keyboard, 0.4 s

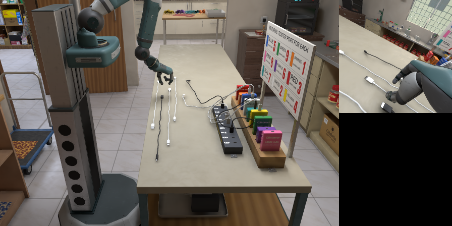R -28 556 1467, 0 95 31, 100 -1 2, 15, tips 15 26 124, 15 67 125, 6 44 74. Base. Camera 639, -1 45 89, 100 1 0

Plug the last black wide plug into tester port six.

> a1 f9 s35 k1 e4 x1
